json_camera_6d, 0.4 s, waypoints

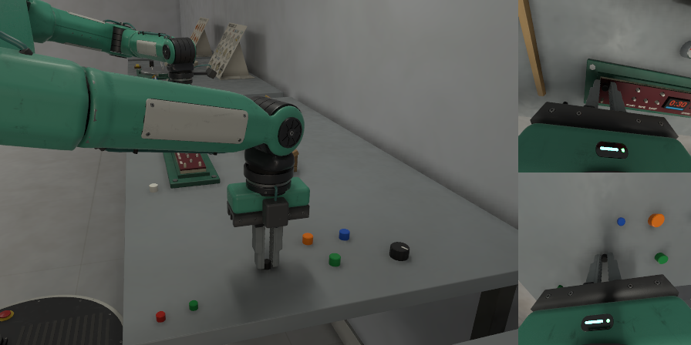R 12 130 648, -1 92 38, 96 -9 26, 12. L -221 -142 1250, -1 93 37, 28 36 -89, 18. Base. Camera 1179, 0 -93 -37
{"right": {"position": [0.012, 0.130, 0.648], "rotation": [-0.273, -0.368, 0.889, 0.962, -0.094, 0.257], "gripper": 0.012}, "left": {"position": [-0.221, -0.142, 1.250], "rotation": [0.961, -0.097, 0.260, 0.277, 0.356, -0.892], "gripper": 0.018}, "base": [0.000, 0.000, 0.000]}

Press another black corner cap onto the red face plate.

{"right": {"position": [0.000, 0.080, 0.653], "rotation": [-0.273, -0.368, 0.889, 0.962, -0.094, 0.257], "gripper": 0.000}, "left": {"position": [-0.238, -0.166, 1.250], "rotation": [0.961, -0.098, 0.260, 0.278, 0.356, -0.892], "gripper": 0.018}, "base": [0.000, 0.000, 0.000]}
